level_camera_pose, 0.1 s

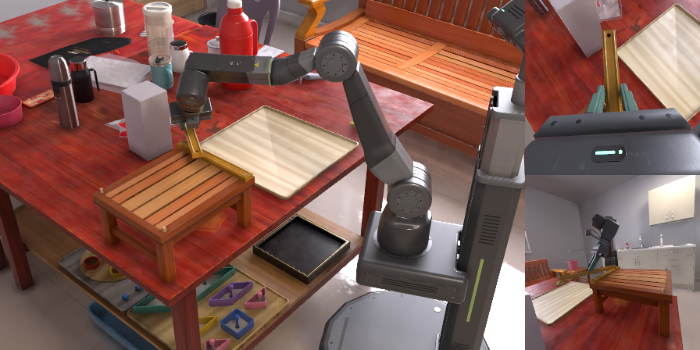R -220 967 1645, -15 80 58, 97 0 25, 29. Base. Camera 1201, -1 57 82, 100 1 0
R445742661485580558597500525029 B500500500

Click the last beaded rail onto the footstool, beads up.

R440742648478580555593500537018
